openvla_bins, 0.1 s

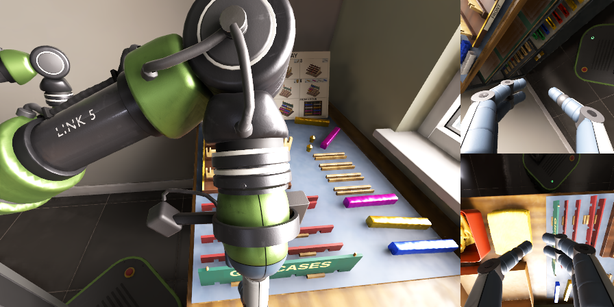R 16 141 252, -2 77 64, -14 -63 76, 16, tips 0 -17 145, 12 17 146, -12 17 146. L -397 -48 662, 35 53 77, -56 78 -28, 36, tips 0 27 146, 12 -26 147, -12 -26 147. Base. Camera 523, 1 -77 -64

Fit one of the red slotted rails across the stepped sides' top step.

135 126 144 128 127 127 34 128 128 128 128 128 128 128 128 128 128 128 128 128 128 128 73 128 128 128 128 128 128 128 128 128 128 128 128
